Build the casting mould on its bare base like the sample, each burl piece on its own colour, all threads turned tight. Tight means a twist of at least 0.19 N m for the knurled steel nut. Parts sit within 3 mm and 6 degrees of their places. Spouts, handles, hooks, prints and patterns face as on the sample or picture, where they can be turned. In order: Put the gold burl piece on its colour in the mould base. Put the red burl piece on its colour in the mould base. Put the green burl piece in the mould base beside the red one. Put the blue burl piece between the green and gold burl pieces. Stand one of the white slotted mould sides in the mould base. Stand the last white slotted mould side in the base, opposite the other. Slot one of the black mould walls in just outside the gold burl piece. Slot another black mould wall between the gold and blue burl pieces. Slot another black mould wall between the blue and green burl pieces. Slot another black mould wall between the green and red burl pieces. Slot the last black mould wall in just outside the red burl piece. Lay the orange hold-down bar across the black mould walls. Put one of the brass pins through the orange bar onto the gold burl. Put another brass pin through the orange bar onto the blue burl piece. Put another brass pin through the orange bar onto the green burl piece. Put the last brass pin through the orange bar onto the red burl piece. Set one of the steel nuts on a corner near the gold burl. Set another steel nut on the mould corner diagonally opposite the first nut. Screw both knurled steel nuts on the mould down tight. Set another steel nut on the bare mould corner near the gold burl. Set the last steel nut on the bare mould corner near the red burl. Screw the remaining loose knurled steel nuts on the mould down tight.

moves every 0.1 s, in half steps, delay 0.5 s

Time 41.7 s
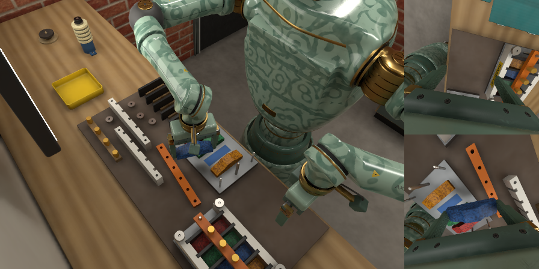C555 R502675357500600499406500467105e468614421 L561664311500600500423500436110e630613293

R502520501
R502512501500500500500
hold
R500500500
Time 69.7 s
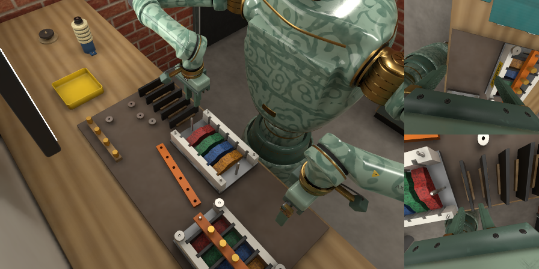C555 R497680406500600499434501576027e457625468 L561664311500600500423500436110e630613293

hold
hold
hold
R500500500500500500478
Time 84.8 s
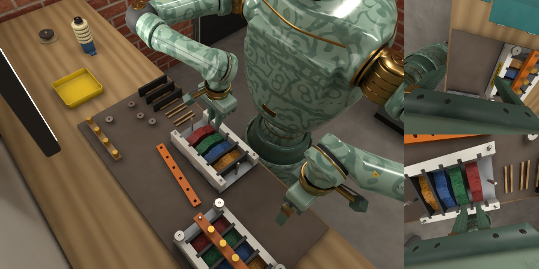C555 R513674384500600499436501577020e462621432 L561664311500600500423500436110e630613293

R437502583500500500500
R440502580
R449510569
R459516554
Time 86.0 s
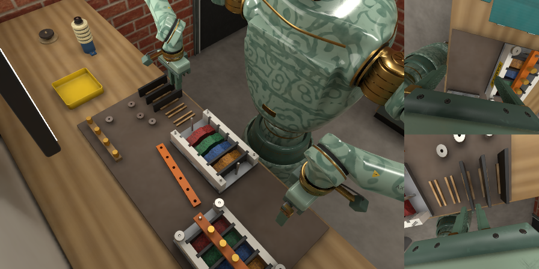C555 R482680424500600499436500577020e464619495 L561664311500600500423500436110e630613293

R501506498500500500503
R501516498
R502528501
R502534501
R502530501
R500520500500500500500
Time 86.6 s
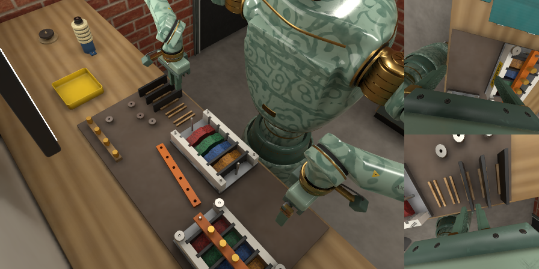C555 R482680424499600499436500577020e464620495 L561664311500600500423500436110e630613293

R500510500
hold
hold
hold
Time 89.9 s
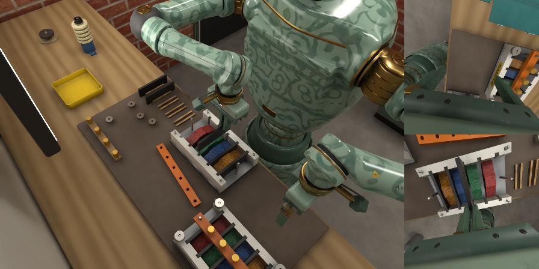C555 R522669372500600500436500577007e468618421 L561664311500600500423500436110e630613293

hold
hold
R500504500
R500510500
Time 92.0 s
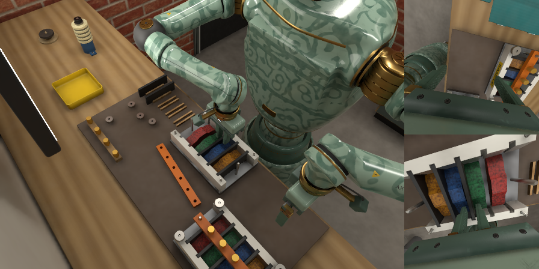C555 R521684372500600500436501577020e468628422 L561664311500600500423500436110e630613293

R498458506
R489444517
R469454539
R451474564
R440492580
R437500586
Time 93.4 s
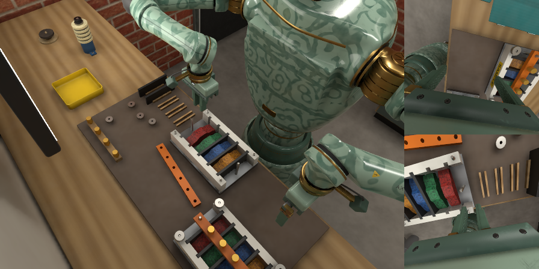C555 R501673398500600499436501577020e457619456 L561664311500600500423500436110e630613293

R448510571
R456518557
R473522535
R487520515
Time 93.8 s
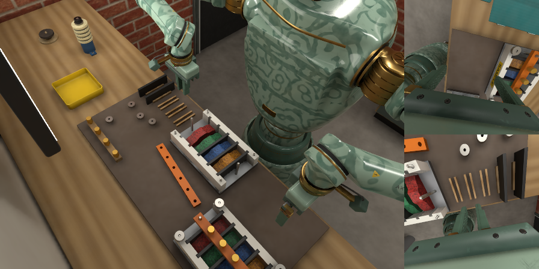C555 R488675416500600499436501577020e460618483 L561664311500600500423500436110e630613293

R498512506
hold
hold
hold
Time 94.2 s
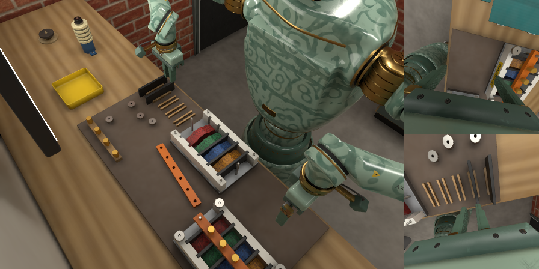C555 R476677431500600499436501577020e469618503 L561664311500600500423500436110e630613293

hold
hold
R501508498500500500503
R501518498
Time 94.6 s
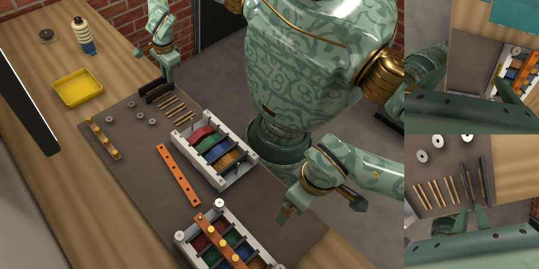C555 R475680433500600500436500577020e470619506 L561664311500600500423500436110e630613293

R501528498
R500534500
R500530500
R502520501
R502510501
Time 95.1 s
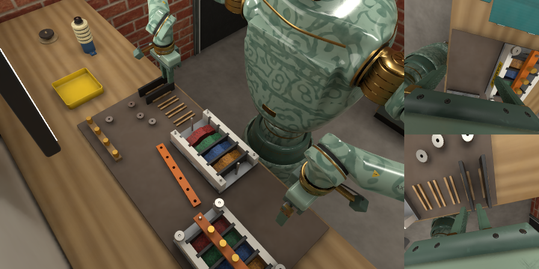C555 R475681433500600500436500577023e470619505 L561664311500600500423500436110e630613293

hold
hold
hold
R500498500500500500477
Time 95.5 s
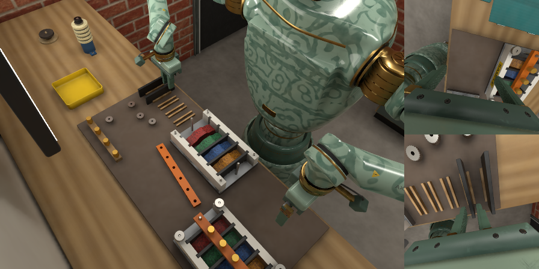C555 R475687432500600500436500577023e469621504 L561664311500600500423500436110e630613293

hold
hold
R502500501
R502494501
R502482501
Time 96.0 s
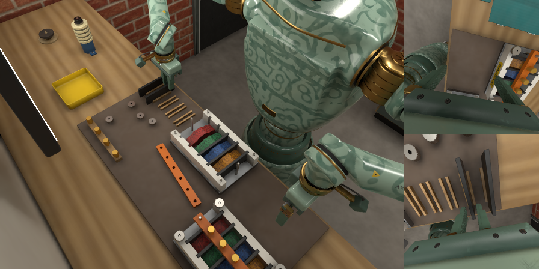C555 R475688432500600500436500577023e469621504 L561664311500600500423500436110e630613293

R503464497
R508444491
R522438471e481478470
R542450444
R558464423
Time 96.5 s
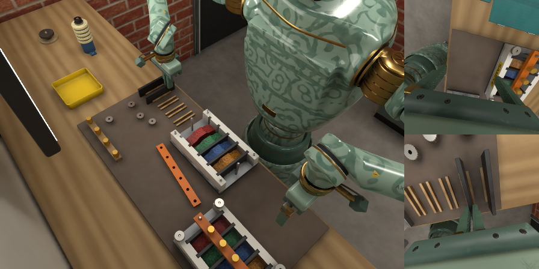C555 R475688432500600500436500577007e469621504 L561664311500600500423500436110e630613293

R564472415
R567474415
R567476412
R567476412
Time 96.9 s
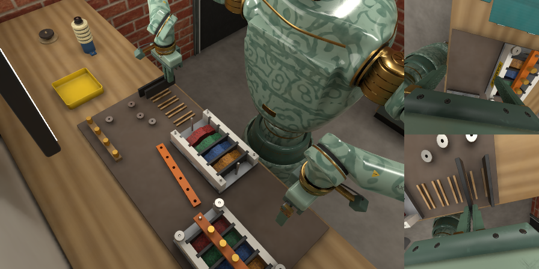C555 R477678430500600499436500577007e468618502 L561664311500600500423500436110e630613293

R567476412
R567476412
R567476412
R558492423
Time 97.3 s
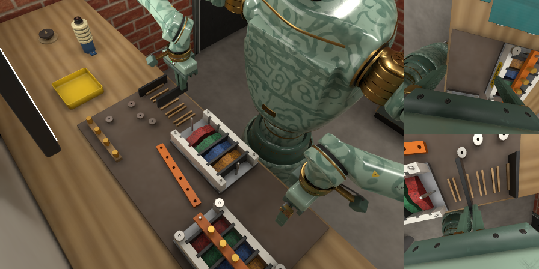C555 R490671413499600500436500577007e458616478 L561664311500600500423500436110e630613293

R543516440
R527532462
R511534483
R503526497
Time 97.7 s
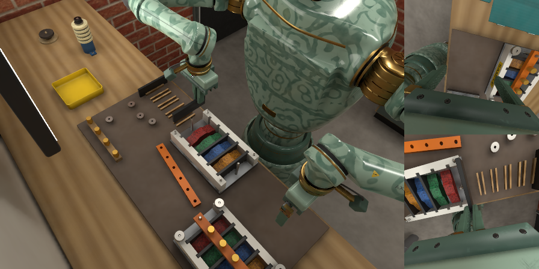C555 R504666394500600500436500577007e457615449 L561664311500600500423500436110e630613293

R500516500497500500500
R499508502
hold
hold
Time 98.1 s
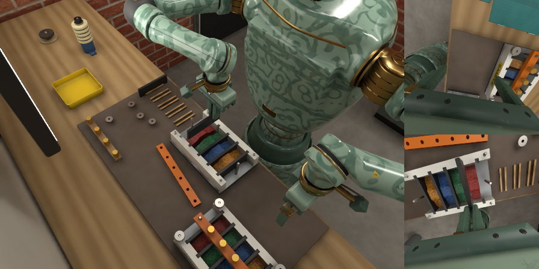C555 R514668381500600500436500577007e462616432 L561664311500600500423500436110e630613293

hold
R502506501
R500512500
R500514500
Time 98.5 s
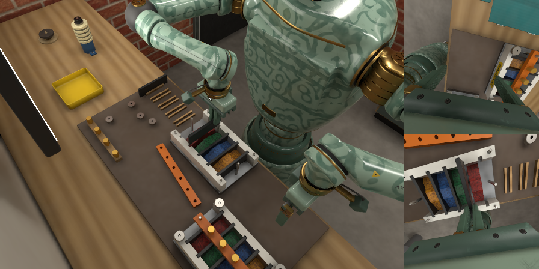C555 R515672380500600499436501577007e462619432 L561664311500600500423500436110e630613293

R502516501
R502524501
R500532500
R500534500
R502530501
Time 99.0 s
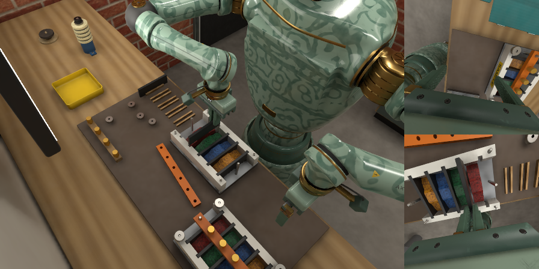C555 R514673380500600499436501577007e462620432 L561664311500600500423500436110e630613293

R502522501500500500500
R502516501
R500508500
hold
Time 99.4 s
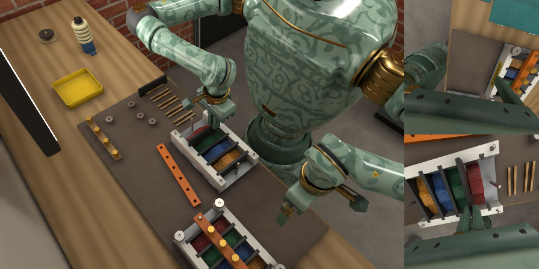C555 R514678380500600499436501577007e463623432 L561664311500600500423500436110e630613293

hold
R500500500500500500513
hold
hold
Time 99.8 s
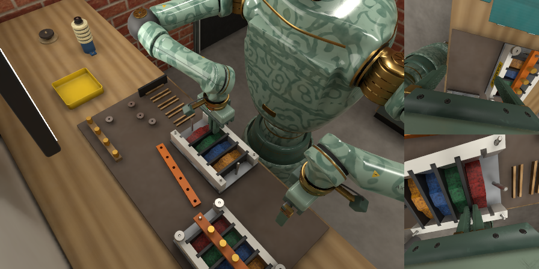C555 R515684380501600499436501577007e463626432 L561664311500600500423500436110e630613293

hold
R500494500
R500486500
R499468504
R495448509
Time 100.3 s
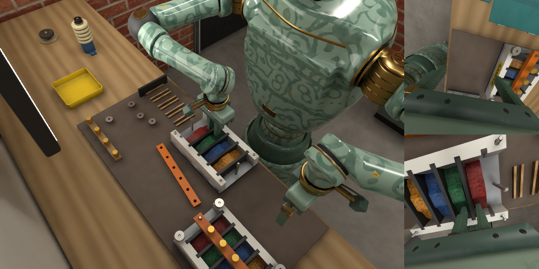C555 R515684380501600499436501577020e463627432 L561664311500600500423500436110e630613293

R482450527
R460468553
R445488574
R440502583
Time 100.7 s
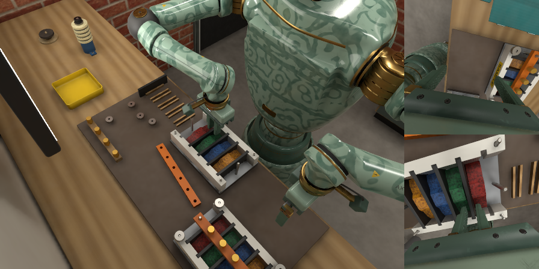C555 R514682380501600499436501577020e463626432 L561664311500600500423500436110e630613293

R439508584
R437510583
R437510583
R439510584
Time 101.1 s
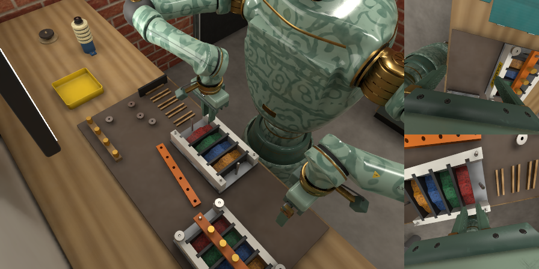C555 R508674388500600499436501577020e460620439 L561664311500600500423500436110e630613293

R439510584
R437508583
R439508582
R439510582
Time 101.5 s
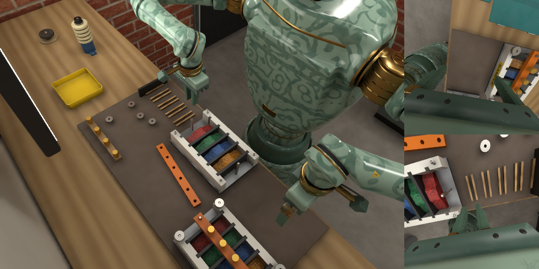C555 R495675405501600499436501577020e457619465 L561664311500600500423500436110e630613293

R442510577
R449508567
R463504550
R476502532
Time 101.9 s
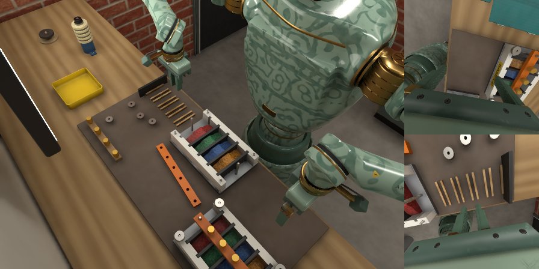C555 R481678423500600499436501577020e462618491 L561664311500600500423500436110e630613293

R487502518
hold
hold
hold
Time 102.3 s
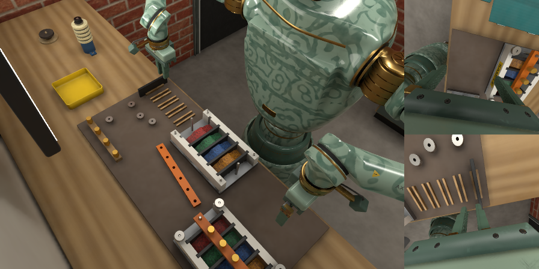C555 R470679438500600499436501577020e473618510 L561664311500600500423500436110e630613293

hold
hold
hold
R500500497
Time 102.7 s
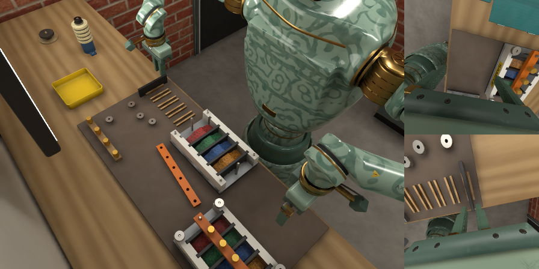C555 R467680442500600499436501577020e477618514 L561664311500600500423500436110e630613293

hold
R500498500
hold
R502500501500500500503
R502508501
R502518501
R502528501
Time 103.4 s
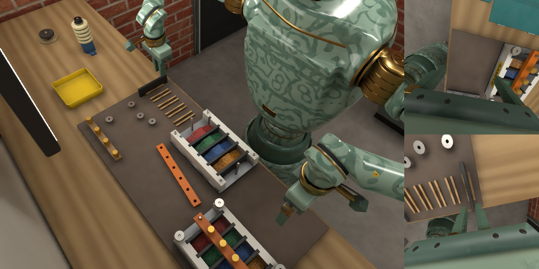C555 R467680441500600499436500577020e476618513 L561664311500600500423500436110e630613293

R502532501
R500528500
R500520500
R502510501
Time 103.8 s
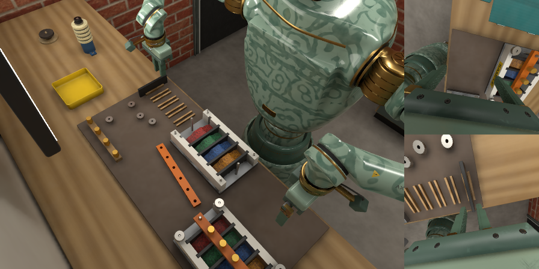C555 R467681441500600499436500577023e476618513 L561664311500600500423500436110e630613293

hold
R500500500
hold
R500500500500500500477 L499500502500500500460
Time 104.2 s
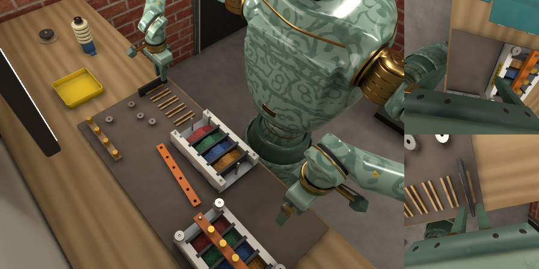C555 R467687441500600499436500577023e476619513 L561664311500600500423500436110e630613293

L490502505500500500460
R502496501 L478504513500502500460
R502488501 L457508523500504500461
R500474500 L436512532
R504454493 L418516541500504500500
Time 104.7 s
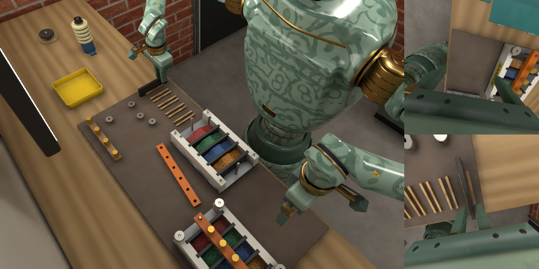C555 R467688441500600499436500577023e476620513 L561664311500600500423500436110e630613293

R513438482 L407520547500506500500
R535442456e470488464 L402520551499506502500
R553456432e451488434 L399520551500504503500
R563468417e440486410 L399520551500504503500
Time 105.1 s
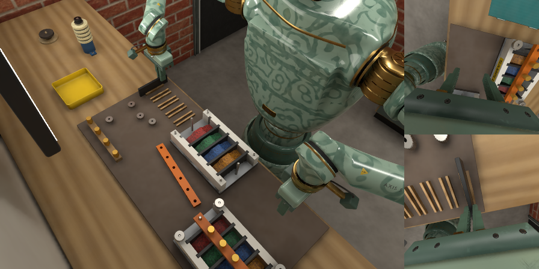C555 R467687441500600500436500577007e476619513 L556665313500600500423500437039e624613292

R567476412 L400522549499506502500
R567476412 L402520551500506500500
R567476412 L402520551502506501500
R568476411 L402520551500506503500
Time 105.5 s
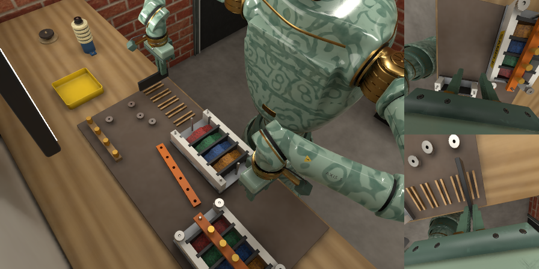C555 R471676437500600499436500577007e473618510 L537669322501600499420500440038e601613292

R568478411 L403520549500506503500
R568478411 L411518546500504503500
R567482415 L425514539500504503500
R555502429 L447510526
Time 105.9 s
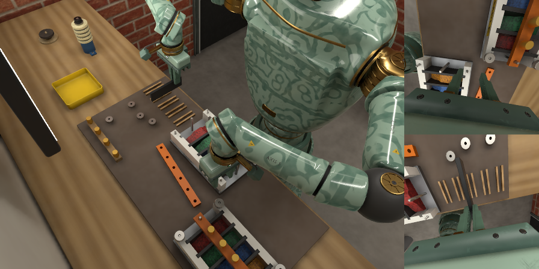C555 R484670419499600500436500577007e461615488 L515674333502600499418501443038e578616299

R540526447 L469506515
R522534471 L484502507
R509530489
R501522498 L500498500499500502500
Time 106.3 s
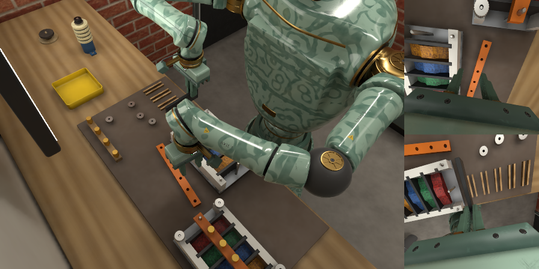C555 R499665400500600500436500577007e457614459 L495678343501600500416501446038e559620312

R500512500
R500504500
hold
hold
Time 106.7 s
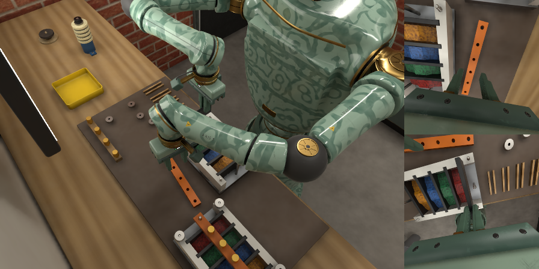C555 R508669389500600500436500577007e459616443 L487680347501600500415501447038e553622319

R502506501 L502508501
R502512501 L502518501
R500514500 L500536500
R500516500 L500548500
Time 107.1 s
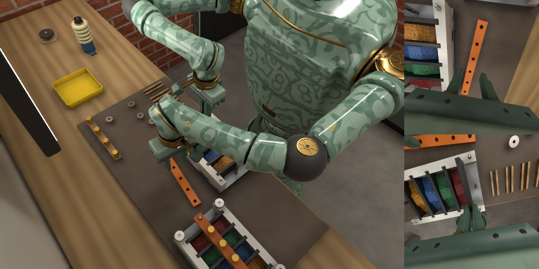C555 R508672388501600499436501577007e459618443 L487680347500600499415500447038e553622319

R502524501 L500550500
R502532501 L500546500
R500532500 L502536501
R502530501 L502524501
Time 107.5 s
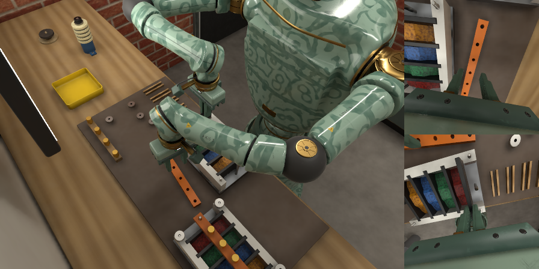C555 R508674388501600499436501577007e459619443 L487683347500600499415500447038e553623319

R502522501 L502512501
R502516501
R500508500
hold
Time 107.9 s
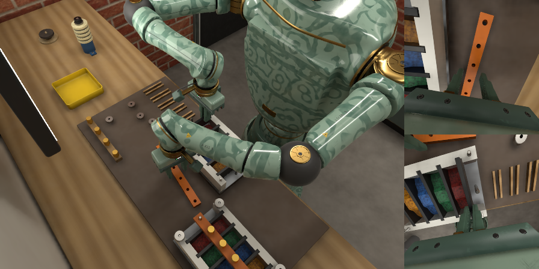C555 R508680388501600499436501577007e459622443 L487693347500600499415500447038e553629321

hold
hold
R500500500498500499513 L500498500500500500479
hold
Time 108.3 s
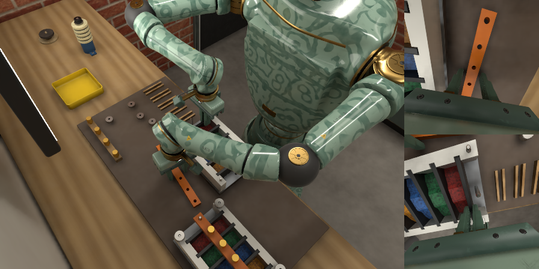C555 R508684388501600499436501577007e459626443 L487696347500600499415500447038e553631321

R502500501
hold
R503494500
R502484501
R497466500
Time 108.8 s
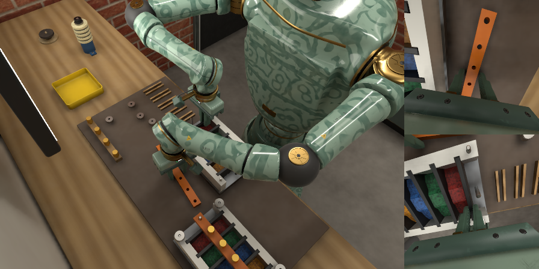C555 R508684388501600499436502577020e459626443 L487696347500600499415500447023e553631321

R490446502
R468446504 L502492501
R434464507 L502484501
R407482510502500501500 L500466500
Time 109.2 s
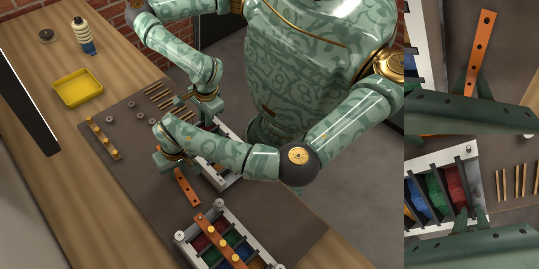C555 R508684388501600499436502577020e459626443 L487696347500600499415500447023e553631321

R397492513 L502446501
R397498507 L513432509
R395502497 L530426520500496500500
R396506483 L551432533501492498500
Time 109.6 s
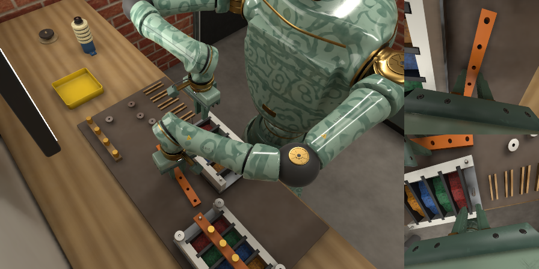C555 R503674389501600499436502577020e458620446 L487695347500600499415500447023e553631321

R401508468 L569444545501490498500
R408512454 L578452553501488498500
R416514439 L582454554501488498500
R423516427 L576468549500490497500
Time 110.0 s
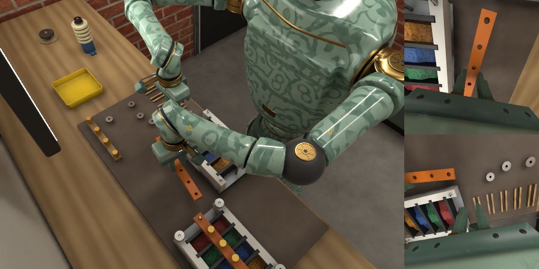C555 R481673390501600499436501577020e457616459 L488683348500600499415499447023e553625319

R428516421 L562492542500492497500
R436516424 L542512528501494498500
R446514433 L520522514
R460510448 L508522506
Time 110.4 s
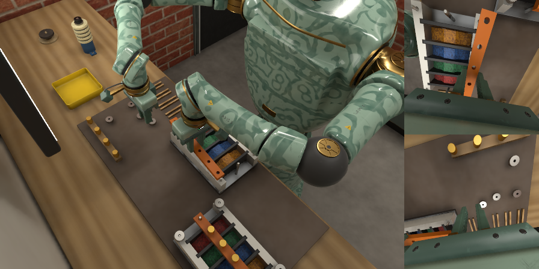C555 R460675382502600499436501577020e457616457 L502672358499600499420499440023e558614314

R474506465 L503514503
R487502481 L502506501
hold
R501500498
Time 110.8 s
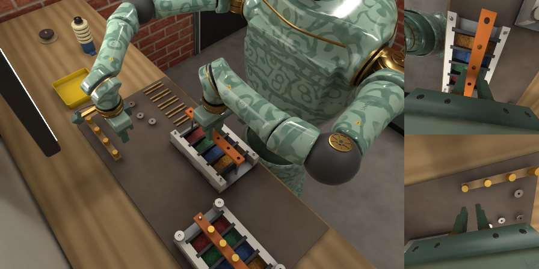C555 R445678367502600500436502577020e460617440 L513671365500600499423499436023e560609312

hold
R501500498499500502500
hold
R502498501
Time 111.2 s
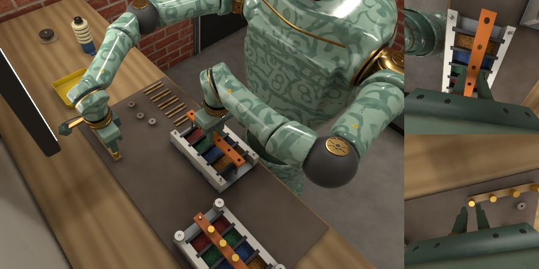C555 R440679361502600499436502577020e463618430 L514674366500600500423500436023e560611312

hold
hold
R500508500500500500512 L502506501500498500500
R499518502 L502514501
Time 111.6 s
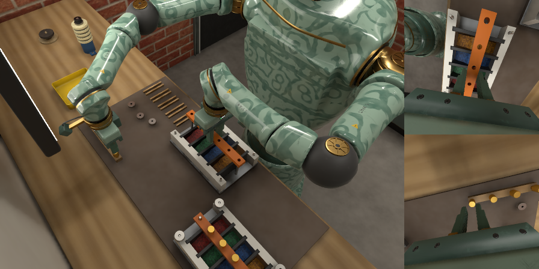C555 R440679360501600499436501577020e463618430 L514674366500600500423500436023e560611312

R499530502 L500518500
R499534502 L500516500
R502530501 L502518501
R502520501 L502520501e501524498
